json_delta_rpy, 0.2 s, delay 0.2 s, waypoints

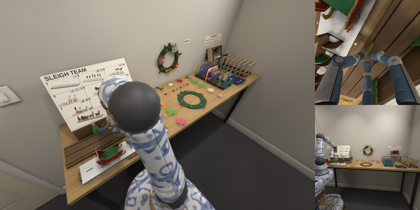R 446 27 66, -1 0 -100, 100 0 -1, 16, tips 0 -16 146, 14 8 146, -14 8 146. Base. Head -38 42. Camera 6 100 613, 59 -46 -67, -61 -79 0

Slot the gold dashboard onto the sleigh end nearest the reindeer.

{"arm": {"position": {"x": 0.0, "y": -0.5, "z": -25.8}, "rotation": {"roll": -0.2, "pitch": -0.5, "yaw": -2.5}, "thumb": {"thumb_x": 0.0, "thumb_y": -0.6, "thumb_z": 0.0}, "index": {"index_x": 0.4, "index_y": 0.4, "index_z": -0.2}, "middle": {"middle_x": 0.6, "middle_y": 0.0, "middle_z": 0.2}}, "base": {"forward": 0.6, "left": -0.2, "turn_left": 0.0}}
